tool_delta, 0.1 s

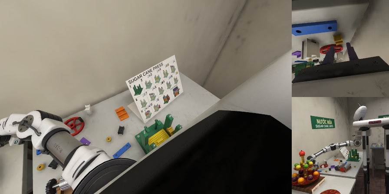R -594 604 276, 44 74 50, -71 -4 70, 38. Base. Head -34 49. Camera 657, 0 75 66, 100 0 0

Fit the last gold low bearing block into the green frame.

R518498519500500500500 B500500500 E501500
